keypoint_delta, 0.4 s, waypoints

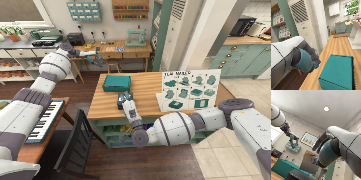R -70 493 403, -30 31 90, -10 -95 30, 19, tips 22 36 153, 33 76 155, 9 75 155. L -296 459 741, 51 86 -7, -73 38 -57, 0, tips 21 -54 151, 32 -62 154, 7 -61 153. Base. Head 6 46. Camera 660, 0 72 70, 100 0 0

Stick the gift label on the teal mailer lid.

R483460562506512493509523496t500502500i500501500m500500500 L500500500t505472486i496521490m500508496 B500500500
